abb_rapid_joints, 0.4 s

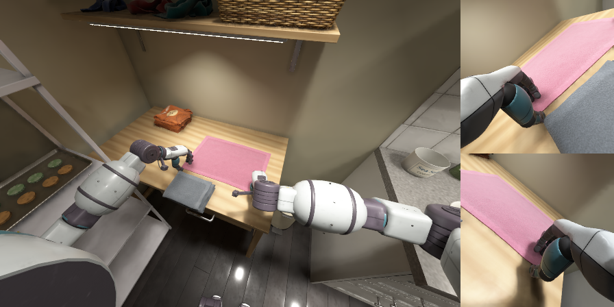R joints 70 39 -93 124 11 -85 92, 531 -25 843, 8 0 -100, 100 0 8, 36, tips 21 29 153, 30 85 154, 6 86 155. L joints 14 45 -5 110 50 -59 -8, 604 365 843, 8 -3 -100, -91 41 -8, 36, tips 21 -30 153, 30 -86 155, 6 -87 154. Torso joints 532. Base. Head 12 48. Camera 150 16 1507, 66 14 -74, 21 -98 0
T_ROB_R: MoveAbsJ [69.6,38.8,-93.4,124.2,11.3,-84.9,91.7], vmax, fine, tool0;
T_ROB_R: g_MoveTo 36.0;
T_ROB_R: Set_thumb [21.5,29.4,153.0];
T_ROB_R: Set_index [29.7,85.5,154.3];
T_ROB_R: Set_middle [5.8,86.1,154.8];
T_ROB_L: MoveAbsJ [14.0,44.8,-4.8,110.0,50.3,-58.5,-7.8], vmax, fine, tool0;
T_ROB_L: g_MoveTo 36.1;
T_ROB_L: Set_thumb [21.4,-29.7,153.2];
T_ROB_L: Set_index [29.8,-85.9,154.6];
T_ROB_L: Set_middle [6.2,-86.5,154.2];
Set_torso [532.3];
Set_base [0.0,0.0,0.0];
Set_head [12.0,48.0];

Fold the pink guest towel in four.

T_ROB_R: MoveAbsJ [69.4,38.7,-93.5,123.8,11.0,-84.6,91.6], vmax, fine, tool0;
T_ROB_R: Set_thumb [21.6,29.4,152.6];
T_ROB_R: Set_index [29.6,85.7,154.4];
T_ROB_R: Set_middle [6.0,86.2,155.1];
T_ROB_L: MoveAbsJ [14.2,44.6,-5.0,109.6,50.2,-58.2,-8.1], vmax, fine, tool0;
T_ROB_L: g_MoveTo 36.2;
T_ROB_L: Set_thumb [21.3,-29.6,153.3];
T_ROB_L: Set_index [29.9,-85.2,154.6];
T_ROB_L: Set_middle [6.1,-86.5,154.2];
Set_torso [531.5];
Set_base [-0.1,0.0,0.0];
